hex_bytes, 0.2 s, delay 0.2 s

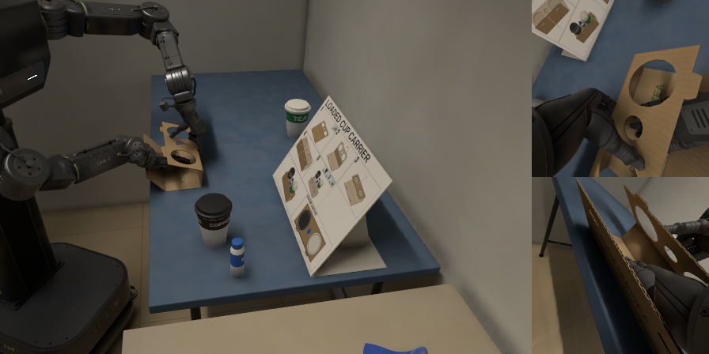R -285 810 1137, 8 99 8, 66 -11 74, 25, tips 47 87 63, 23 120 82, 4 130 84, -15 120 82, -33 101 74. L -219 714 1184, -40 91 12, -88 -42 24, 62, tips 13 11 103, 12 -89 104, 6 -37 62, -8 -34 56, -18 -33 49. Base. Camera 1550, 2 57 82, 100 -4 0

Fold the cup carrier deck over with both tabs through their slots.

7F97FA7AD8027F27DEBF380080080080280F7FD8008008008008167FF8008008007E47D37FA7CF80E80143F8117FE7FB800800800800800800800800800800800800800800800
